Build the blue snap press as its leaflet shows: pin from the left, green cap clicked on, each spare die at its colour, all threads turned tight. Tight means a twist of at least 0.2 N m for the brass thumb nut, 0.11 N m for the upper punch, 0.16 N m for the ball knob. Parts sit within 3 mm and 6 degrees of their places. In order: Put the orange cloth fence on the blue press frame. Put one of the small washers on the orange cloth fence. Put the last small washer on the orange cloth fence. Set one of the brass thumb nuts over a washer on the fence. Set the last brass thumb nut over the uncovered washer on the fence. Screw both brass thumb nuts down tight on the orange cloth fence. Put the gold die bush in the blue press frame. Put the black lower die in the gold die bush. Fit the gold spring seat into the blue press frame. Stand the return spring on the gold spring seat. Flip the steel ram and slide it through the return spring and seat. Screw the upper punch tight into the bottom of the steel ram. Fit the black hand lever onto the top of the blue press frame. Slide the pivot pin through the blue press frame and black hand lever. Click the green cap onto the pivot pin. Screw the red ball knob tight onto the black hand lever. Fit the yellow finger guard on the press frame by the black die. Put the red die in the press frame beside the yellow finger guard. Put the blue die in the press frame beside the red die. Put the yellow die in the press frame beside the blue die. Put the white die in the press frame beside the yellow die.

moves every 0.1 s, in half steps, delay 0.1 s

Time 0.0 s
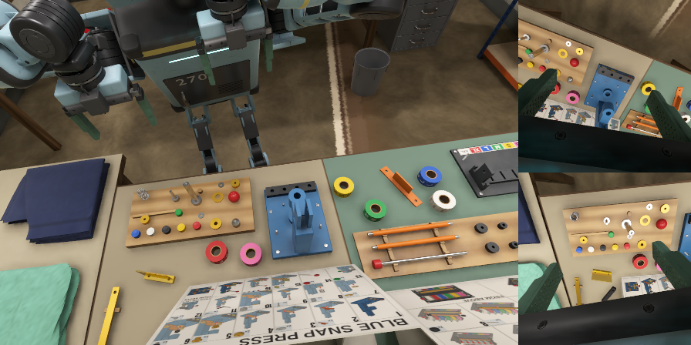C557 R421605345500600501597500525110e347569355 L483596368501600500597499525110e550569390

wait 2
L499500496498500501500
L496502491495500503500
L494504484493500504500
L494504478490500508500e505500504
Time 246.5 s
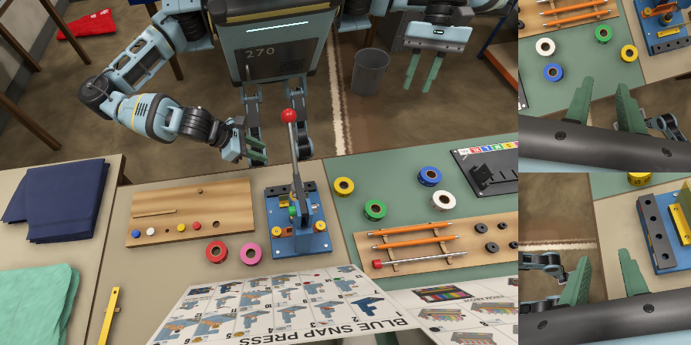C557 R490660366572569509512501401034e381626393 L578617371481585450407500536028e642605439

hold
R499498502
hold
hold
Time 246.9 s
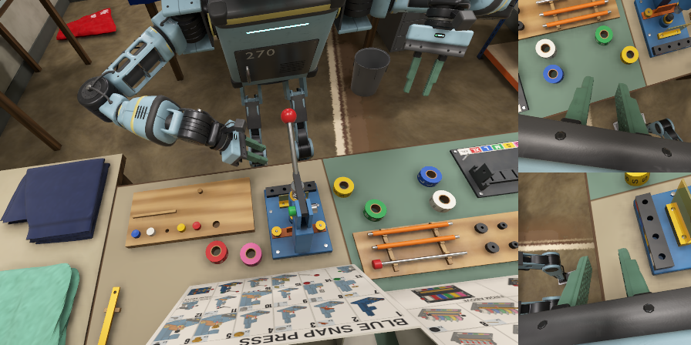C557 R490661364572569509512501401034e381626392 L578617369481585451407500536028e642605439

hold
R484502483500506500500
R464502465500512500500
R442502445499520502500
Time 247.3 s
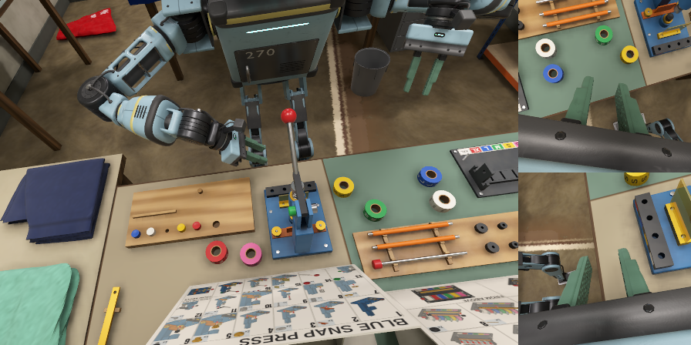C557 R488661362572569507509501400034e379625394 L578617369481585451407500536028e642605439

R430504431499528502500
R423504423500534500500
R422504421498536499500
R420504420499538498500
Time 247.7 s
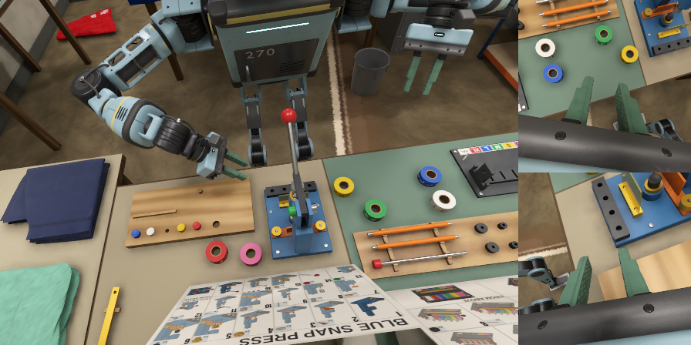C557 R473662346572569492487501401034e373623401 L578617369481585451407500536028e642605439

R420504420499540496500
R418504420497540495500e482488522
R420502422497536495500
R423506425497532495500
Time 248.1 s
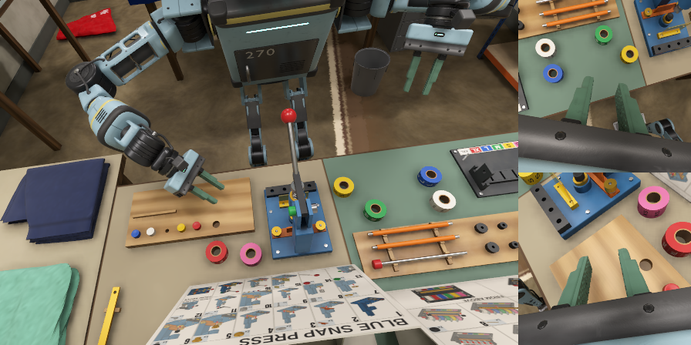C557 R455662329568567470459501409034e369622405 L578617369481585451407500536028e642605439

R431514434497526495500
R456530457499516498500
R481536480498508499500
R497526497
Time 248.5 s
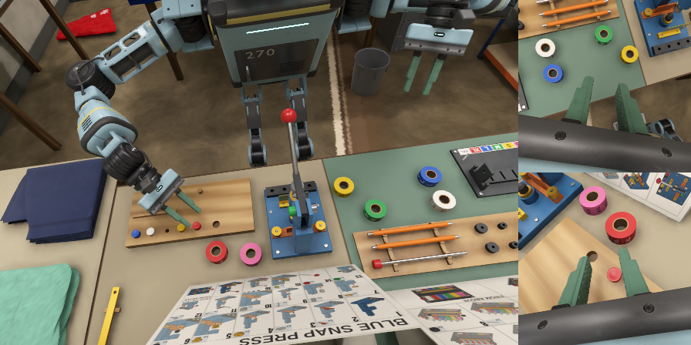C557 R443667317564565459445502416034e369624406 L578617369481585451407500536028e642605439

R500508500
R500502500500500500500
hold
hold
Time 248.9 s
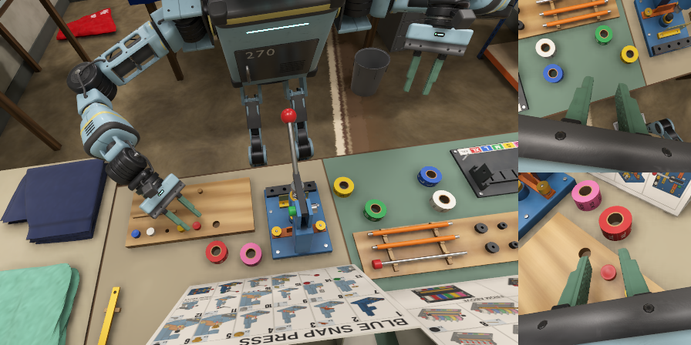C557 R443669317564564458445501417034e369624406 L578617369481585451407500536028e642605439

R501516502
R501532504
R499536502
R500530500
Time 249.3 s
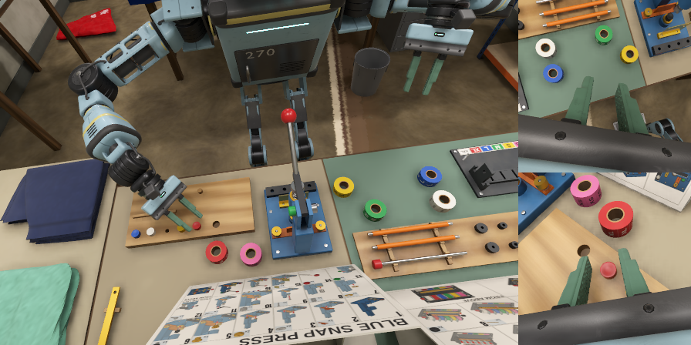C557 R443674317564564458445501417034e369626406 L578617369481585451407500536028e642605439

R500520500
hold
hold
R500500500500500500478
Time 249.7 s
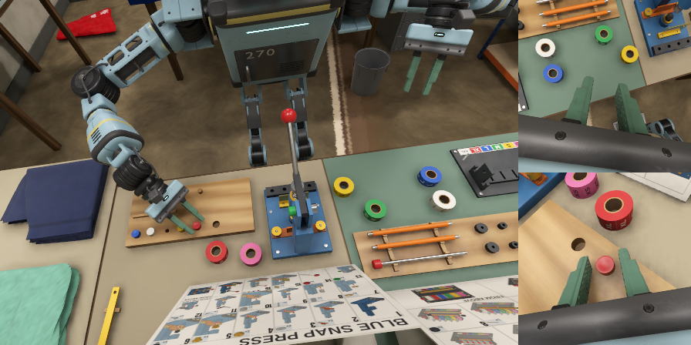C557 R443677317564564458445501417034e370627406 L578617369481585451407500536028e642605439

hold
hold
hold
hold
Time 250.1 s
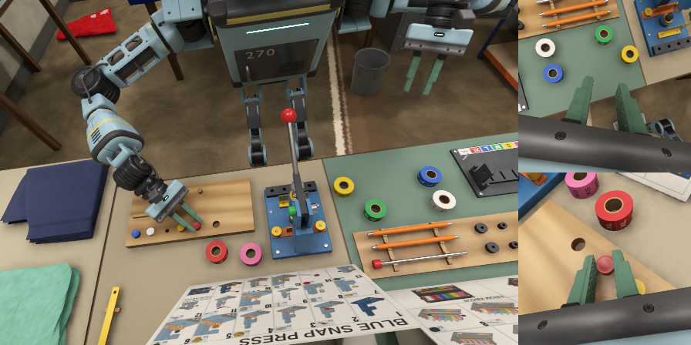C557 R443677317564564458445501417020e370627406 L578617369481585451407500536028e642605439

hold
R500470500
R505442504
R531432515500502500500
R563444527e500474492
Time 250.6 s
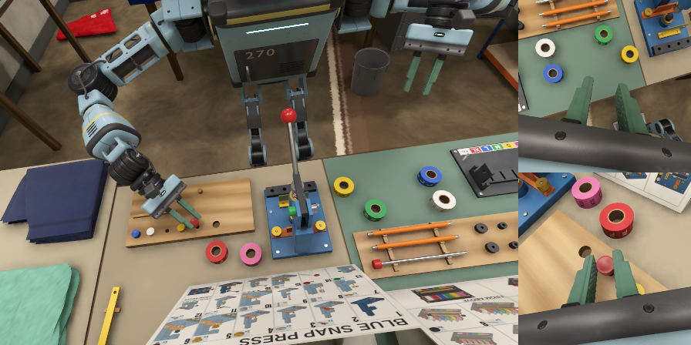C557 R446667319564565458444501417020e369624406 L578617369481585451407500536028e642605439

R589468539500504500500
R605492547501506498500
R611506551501508498500
R613506551502508499500
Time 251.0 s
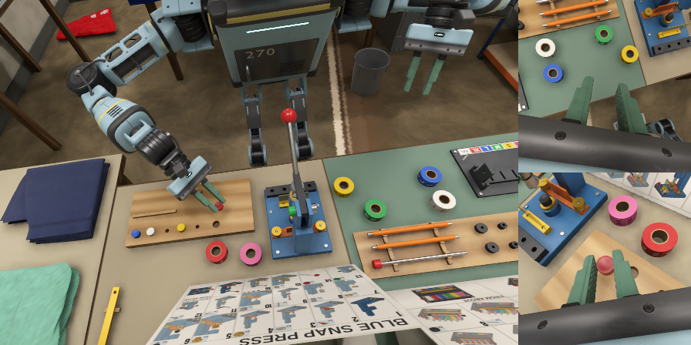C557 R467664328562565455441501420020e372624401 L578617369481585451407500536028e642605439

R611506551502510499500
R609506548500510500500e559540452
R611508549500508500500e570542449
R609508548501508498500e582546450
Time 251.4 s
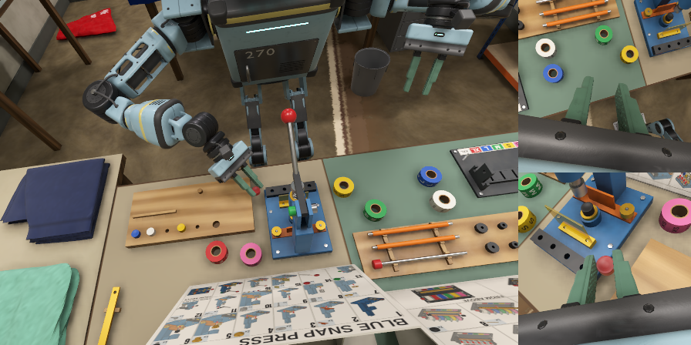C557 R491665339559565452435502424020e385632390 L578617369481585451407500536028e642605439

R609508550501508498500e592548452
R603504549500508500500e596542458
R585504540500506500500e585534469
R561504527e563522482
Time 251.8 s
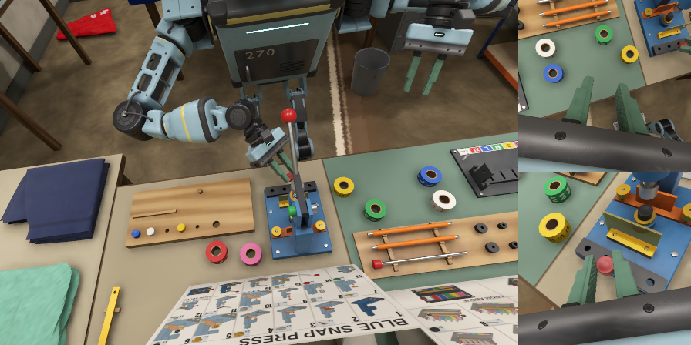C557 R513667349556565449431503427020e405641382 L578617369481585451407500536028e642605439

R531504515
hold
R499500502
hold
R503500497
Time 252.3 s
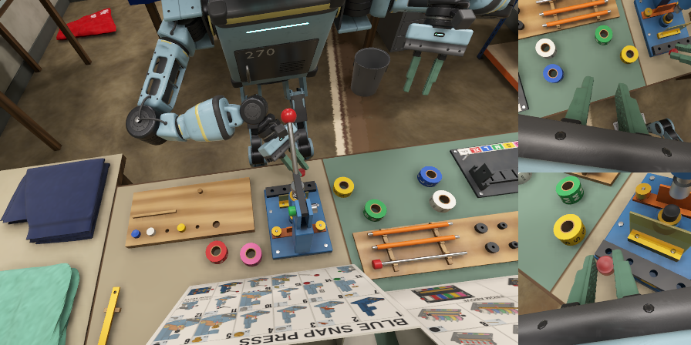C557 R517667351556565449431503428020e409642381 L578617369481585451407500536028e642605439

R516502479500502500500
R530506467
R527514470498502499500
R517520482499502498500
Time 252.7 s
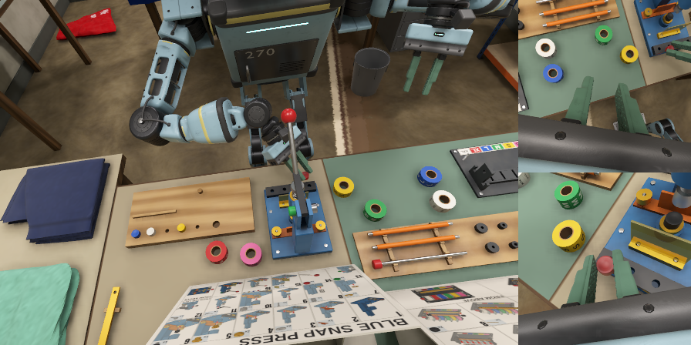C557 R521668346556565448430503428020e414643379 L578617369481585451407500536028e642605439

R506518491
R501512498
R500508500
R500508500
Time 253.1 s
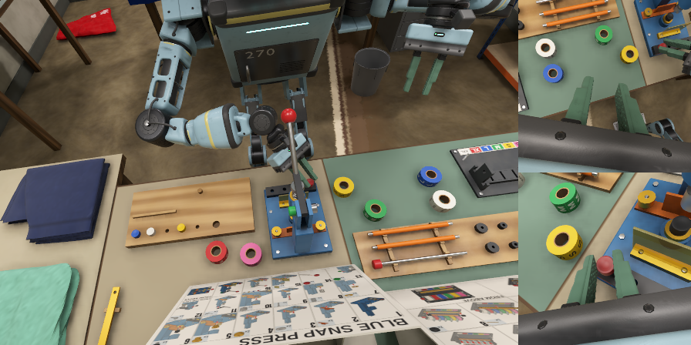C557 R522672345556564448430503429020e415645380 L578617369481585451407500536028e642605439

R500506500
hold
hold
R500508500
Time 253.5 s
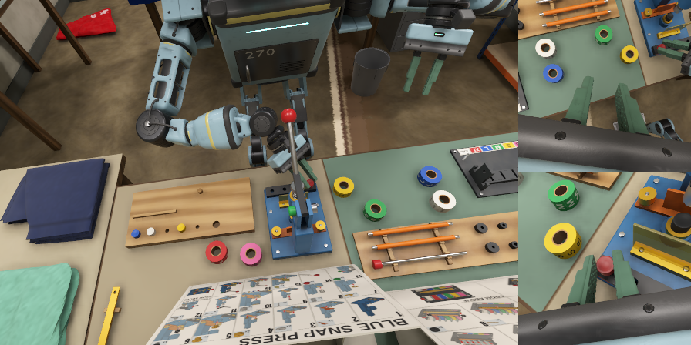C557 R522673345556564448430503429020e415646380 L578617369481585451407500536028e642605439

R500514500
R500510500
R500506500502500501510
R500506500502500501509
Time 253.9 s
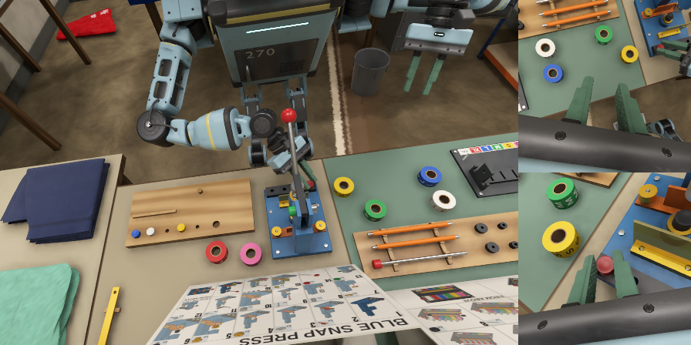C557 R522674345556564447430503429021e415647381 L578617369481585451407500536028e642605439

hold
hold
R500498500
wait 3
R485482510500500500505e486484496
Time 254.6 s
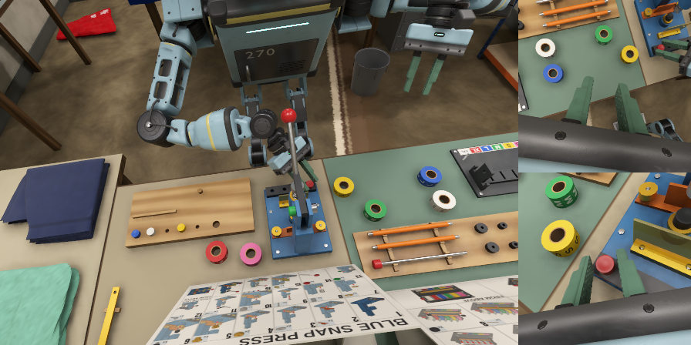C557 R522675345556564448430503429029e415647381 L578617369481585451407500536028e642605439

R466464518
R436464506
R410476488499498502500
R395488476499496502500e399460535
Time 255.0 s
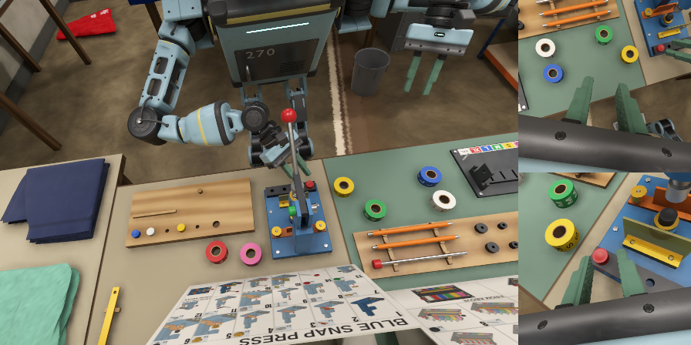C557 R512668346556564448430503429034e402641383 L578617369481585451407500536028e642605439

R392492471500494500500e399454543
R392494469500494500500e405456551
R391494466500496500500e414456556
R391496466500496500500e425454556
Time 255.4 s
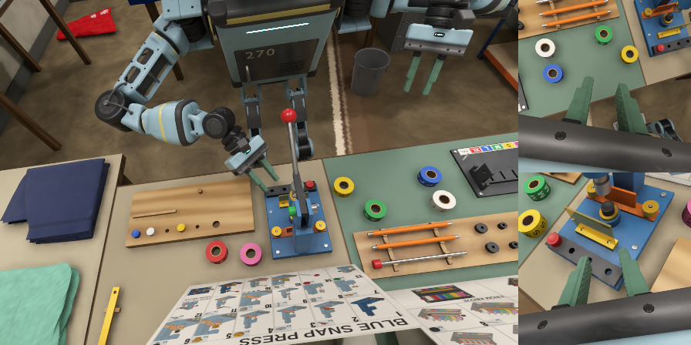C557 R489666340558564450433502426034e381631394 L578617369481585451407500536028e642605439

R391496466500494500500
R392494469500494500500
R392496469500494500500
R391496466499494502500
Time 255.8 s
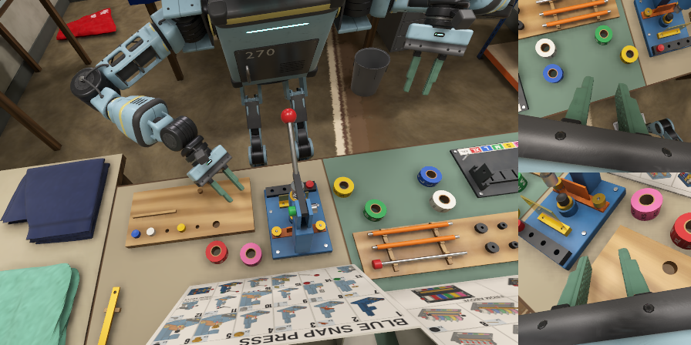C557 R465665333560564452436502423034e369623406 L578617369481585451407500536028e642605439

R391496466499494502500
R392496469500494500500
R392496469502494501500
R392496469
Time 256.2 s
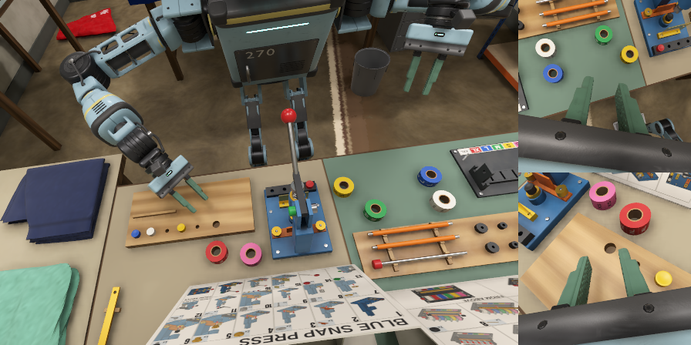C557 R441664326562564454439502421034e363619414 L578617369481585451407500536028e642605439

R392496469499494502500
R392496469
R393496467500496500500
R396500470500496500500e505500489
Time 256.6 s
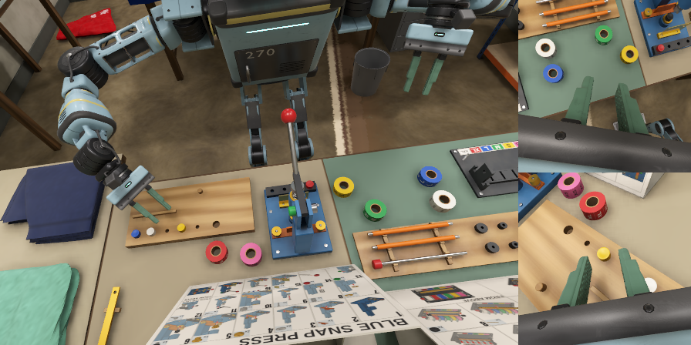C557 R418663318563565457442502419034e362619416 L578617369481585451407500536028e642605439

R404506472500496500500e509502482
R435522480
R472538490499498502500
R492528498
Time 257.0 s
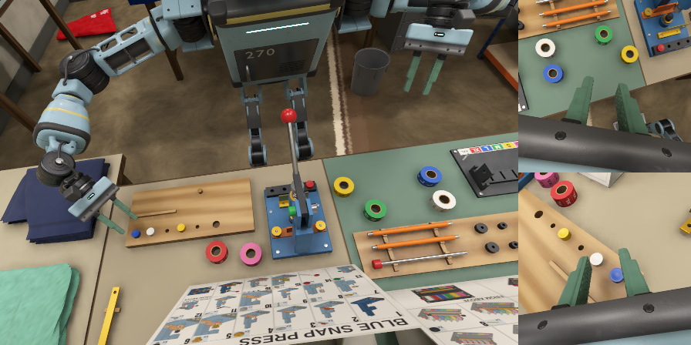C557 R401666313564564458444502417034e364621413 L578617369481585451407500536028e642605439

R500510500
hold
hold
R501518498
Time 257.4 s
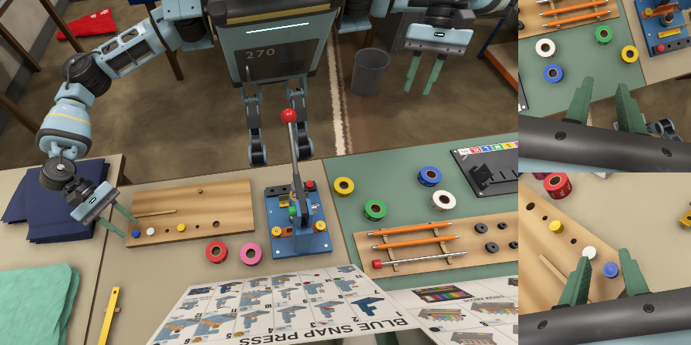C557 R400669313564564458444502417034e364621413 L578617369481585451407500536028e642605439

R501534496
R501538496
R499532498
R500520500
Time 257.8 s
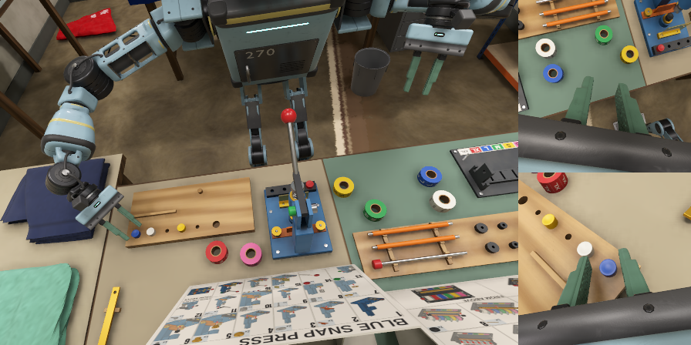C557 R400675313564564458444502417034e366624411 L578617369481585451407500536028e642605439

hold
R500500500
R500500500500500500477
hold
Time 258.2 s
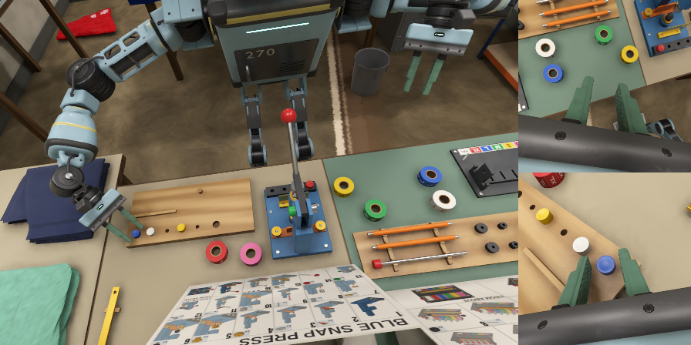C557 R401677313564564458444502417033e366624411 L578617369481585451407500536028e642605439

hold
hold
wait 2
R500474500
R506446502
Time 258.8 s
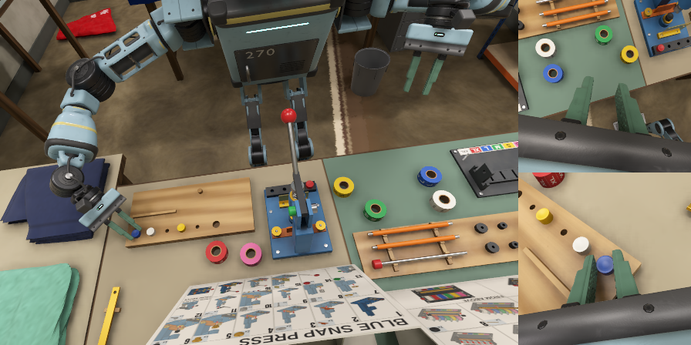C557 R401677313564564458444502417020e366624411 L578617369481585451407500536028e642605439

R526432509500502500500
R555438517
R582464526500504500500
R601490534501504498500
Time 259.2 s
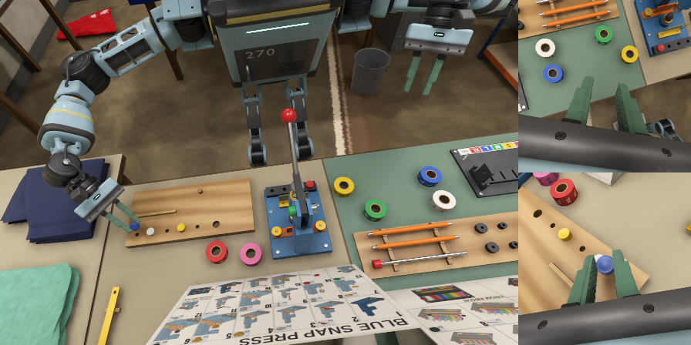C557 R409663315563565457443501418020e363619415 L578617369481585451407500536028e642605439

R610504538501504498500
R610506538501504498500e501494496
R610504536501506498500
R610504536501506498500
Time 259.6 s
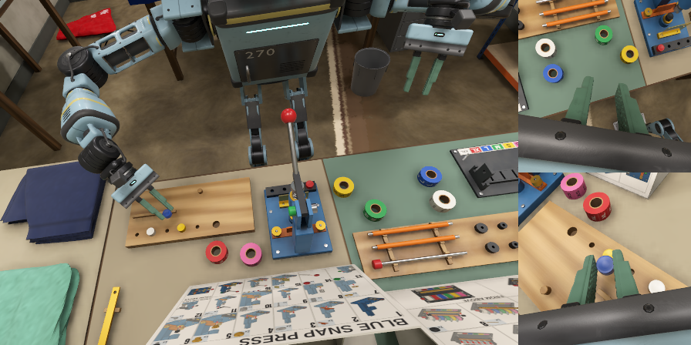C557 R432664323562565455440502420020e363618415 L578617369481585451407500536028e642605439

R610506538500506500500
R608504536500506500500
R608504536501506498500
R608506536501506498500
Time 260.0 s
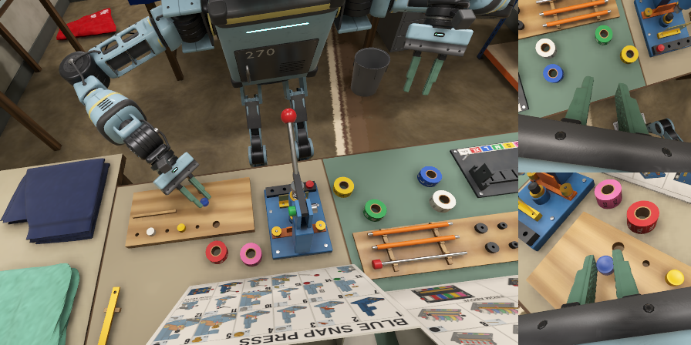C557 R456665331560565453436502423020e367621408 L578617369481585451407500536028e642605439

R608506536501506498500e544530446
R608504536501508498500e553534442
R608504536500508500500e566544441
R608506536500506500500e576548442
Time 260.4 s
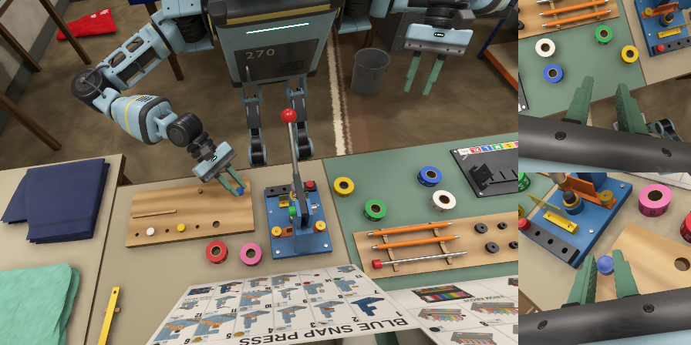C557 R480666339558564450433503426020e379629396 L578617369481585451407500536028e642605439

R608506536500504500500e584546442
R600504535500504500500e586544449
R581504530501504498500e575534462
R559502520
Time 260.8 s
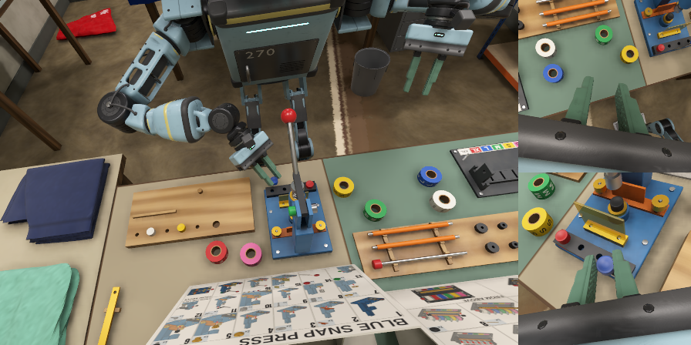C557 R502667347556564448430503428020e396638385 L578617369481585451407500536028e642605439

R530500510
hold
R500500500
hold
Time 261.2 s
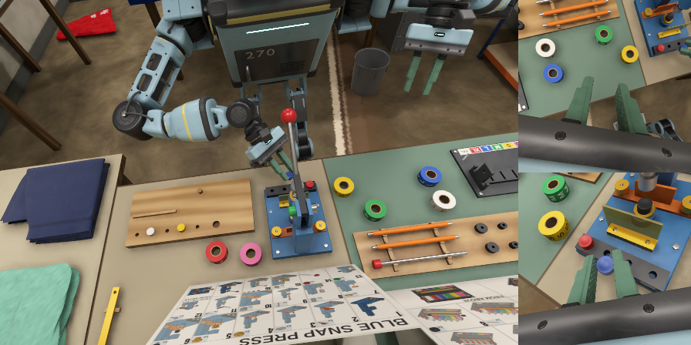C557 R508668349556564448430504429020e400640383 L578617369481585451407500536028e642605439

R503500497
R514502485
R528506472499500502500
R528512474
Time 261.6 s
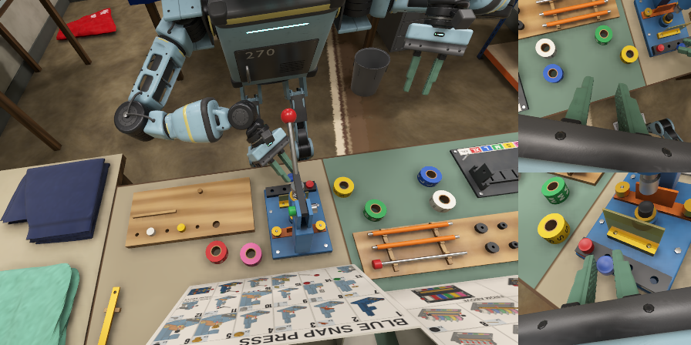C557 R511668346556565448430503429020e403640382 L578617369481585451407500536028e642605439

R519516484
R508514494
R501510498
R500510500
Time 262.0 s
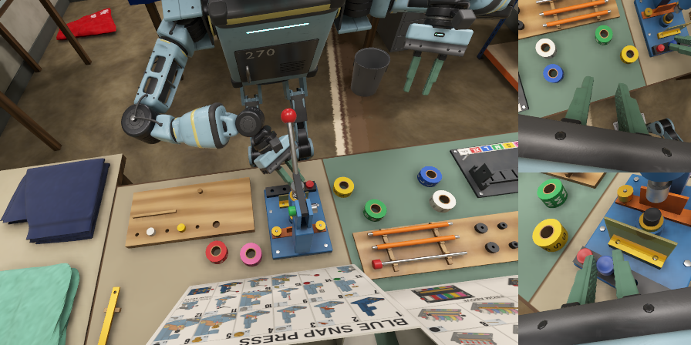C557 R513671344556565448430503429020e406642381 L578617369481585451407500536028e642605439

R500510500
R500506500
hold
hold
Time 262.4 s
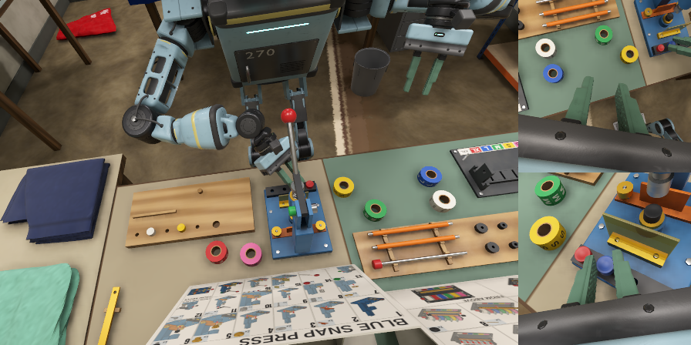C557 R513673344556565448430503429020e406642382 L578617369481585451407500536028e642605439

R500508500
R500514500
R500510500
R500506500502500501510
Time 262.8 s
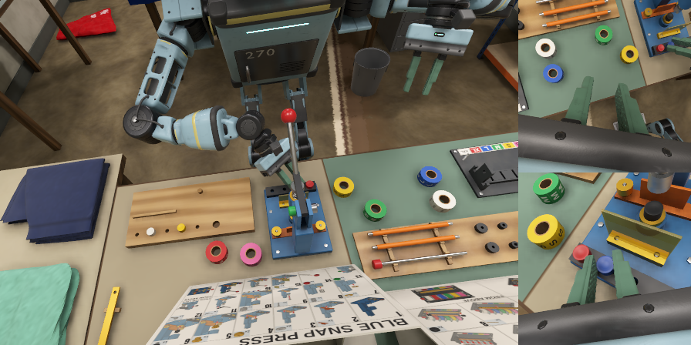C557 R513674344556564447430503429020e406643382 L578617369481585451407500536028e642605439

R500506500502500501509
R500502500
hold
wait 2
R487482509500500500505
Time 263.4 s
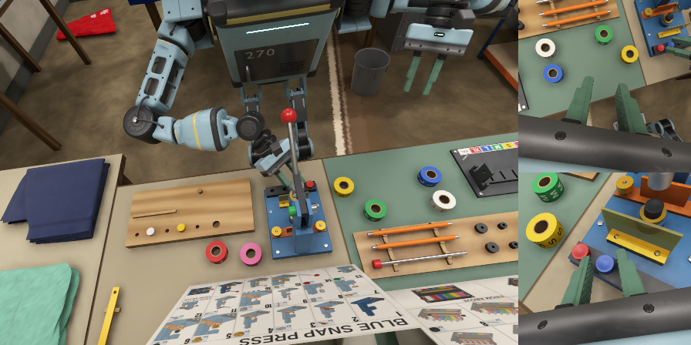C557 R513675344556565448430503429029e406644382 L578617369481585451407500536028e642605439

R469464516e470474504
R441464503e442464513
R415474483e424462527
R401482467e415460539
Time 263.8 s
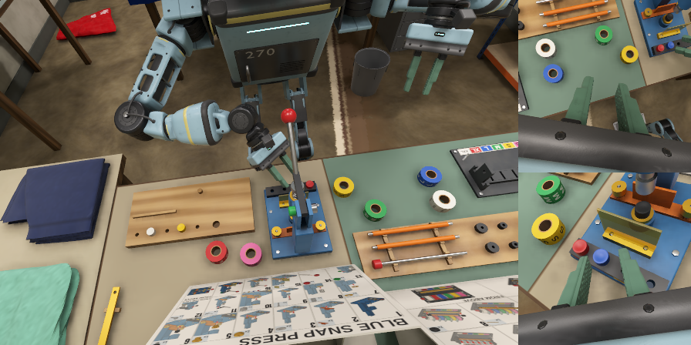C557 R504669345556565448430503429034e394637386 L578617369481585451407500536028e642605439

R399488460e420458544
R399492460e427458549
R399494458499500502500e435460549
R398494458e444460547
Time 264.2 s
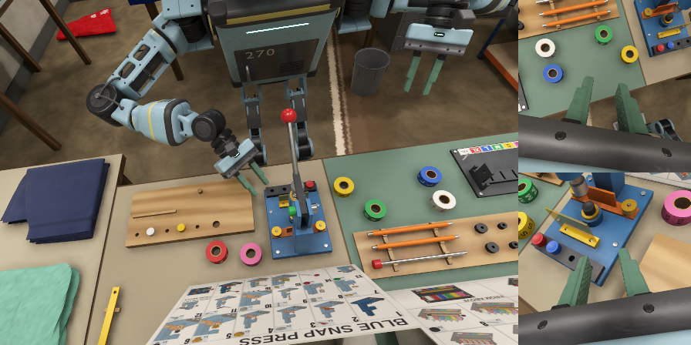C557 R482666336556565448430503429034e378628396 L578617369481585451407500536028e642605439

R397494460
R398492458
R398492458
R399492458499498502500
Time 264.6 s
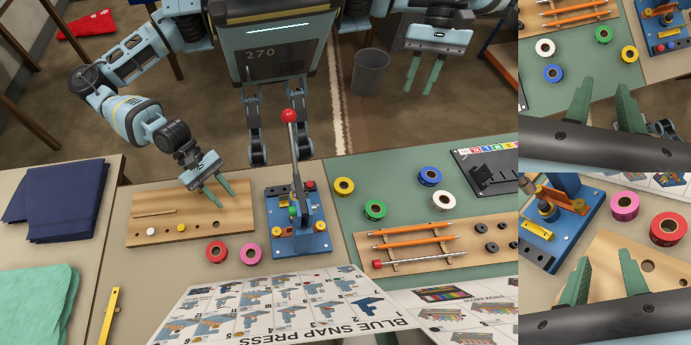C557 R460664327555565448430503429034e369621406 L578617369481585451407500536028e642605439

R398494458
R401498459
R409504463
R442522478
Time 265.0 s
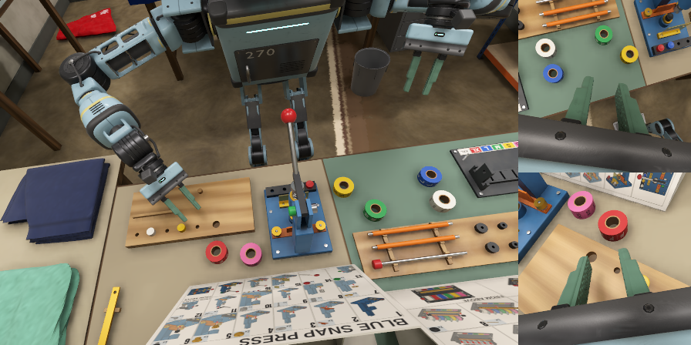C557 R438663318556565448431502428034e365619411 L578617369481585451407500536028e642605439

R474536491
R495528496
hold
hold
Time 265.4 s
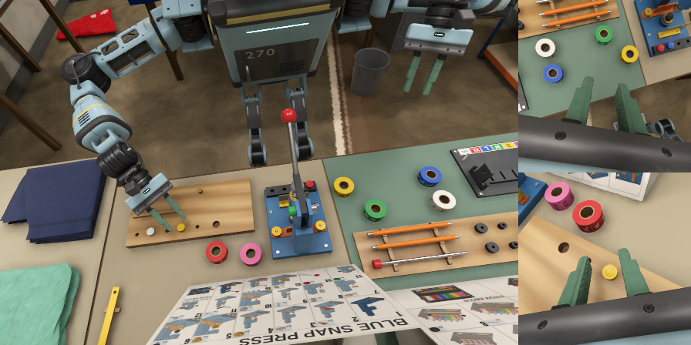C557 R432669316556565448431502428034e365620411 L578617369481585451407500536028e642605439

hold
R499518502
R499536502
R499540502e503506497
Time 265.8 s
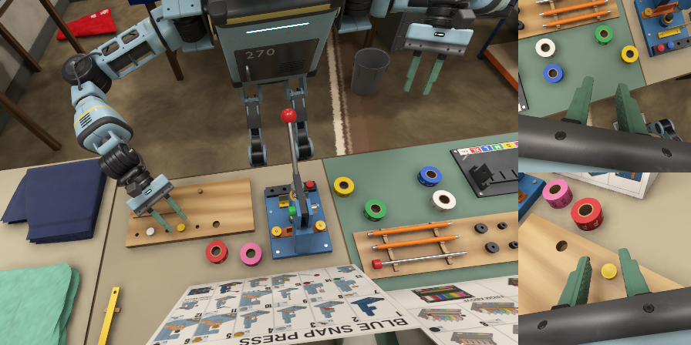C557 R432672316556565448431502428034e365622411 L578617369481585451407500536028e642605439

R500534500
R500520500
hold
hold
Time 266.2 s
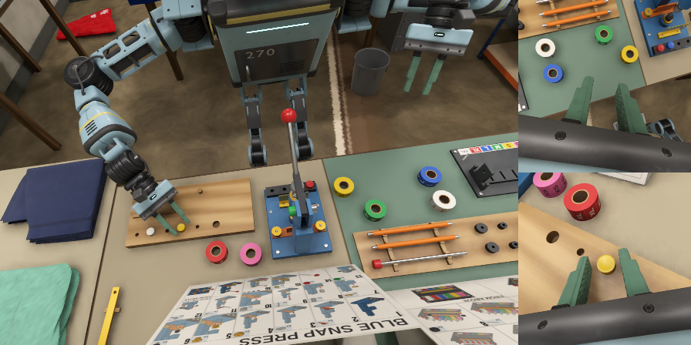C557 R432677316556565448431502428034e366622411 L578617369481585451407500536028e642605439

R500498500499500502477
hold
R500500500
hold
hold
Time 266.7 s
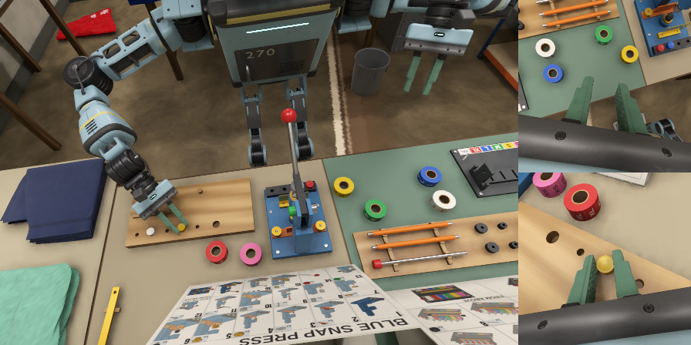C557 R432677316555565448431501428020e366622411 L578617369481585451407500536028e642605439

hold
R500476500
R504450501
R524432511
R549436524
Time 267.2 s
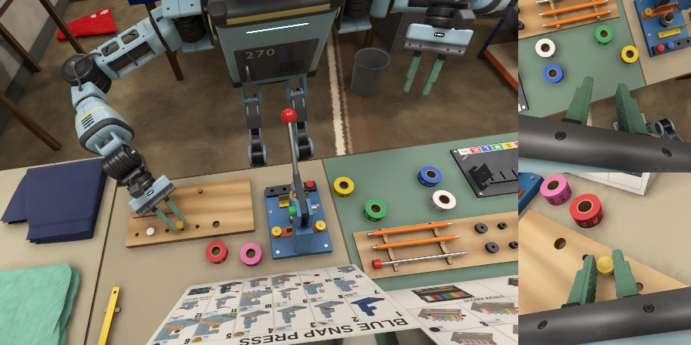C557 R434668317555565448431501428020e365619411 L578617369481585451407500536028e642605439

R575464535501500498500
R594494544
R603508549
R605508549e524514465
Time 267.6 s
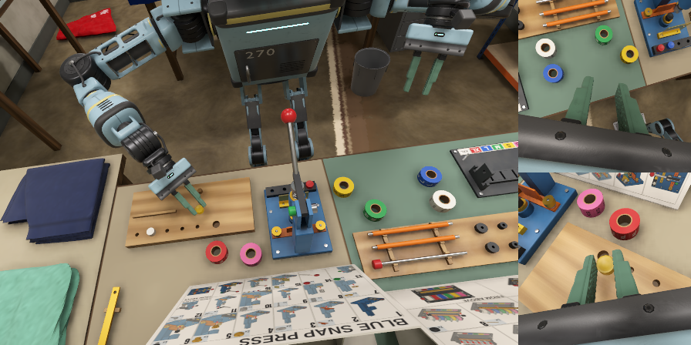C557 R453664326555565448431502428020e367620408 L578617369481585451407500536028e642605439

R603508549
R603508549
R603508549502502499500
R601508548e555536449
